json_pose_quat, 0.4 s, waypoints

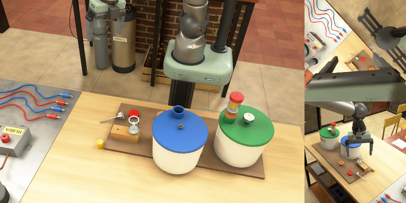R 379 -298 321, 2 -17 -99, -78 62 -12, 110. Base. Camera 1197 -13 803, -73 -9 -68, -17 98 6
{"arm": {"position": [0.379, -0.298, 0.321], "rotation": [0.028, 0.431, -0.898, 0.079], "gripper": 0.110}, "base": [0.000, 0.000, 0.000]}

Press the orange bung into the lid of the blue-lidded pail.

{"arm": {"position": [0.379, -0.297, 0.322], "rotation": [0.029, 0.431, -0.898, 0.080]}, "base": [0.000, 0.093, -0.003]}
